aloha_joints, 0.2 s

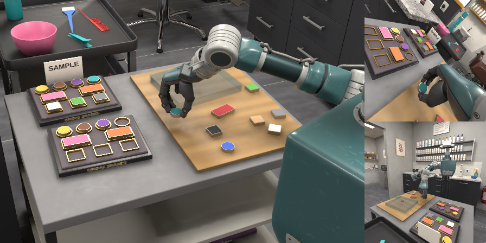R joints 51 44 -48 102 44 -76 35, 601 -155 59, -1 0 -100, 99 17 -1, 23, tips 15 28 124, 24 66 125, 6 66 125, -10 40 61, -21 40 55. Torso joints 646. Camera -156 518 734, 60 -55 -57, -66 -75 4
[0.882, 0.762, -0.840, 1.786, 0.771, -1.323, 0.603, 0.24, 0.015, 0.028, 0.124, 0.024, 0.066, 0.125, 0.006, 0.066, 0.125, -0.010, 0.040, 0.061, -0.021, 0.040, 0.055, 0.646]

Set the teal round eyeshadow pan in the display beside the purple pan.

[0.973, 0.645, -0.861, 1.693, 0.753, -1.383, 0.601, 0.09, 0.016, 0.040, 0.121, 0.022, 0.059, 0.123, 0.006, 0.060, 0.123, -0.010, 0.041, 0.058, -0.021, 0.040, 0.054, 0.646]
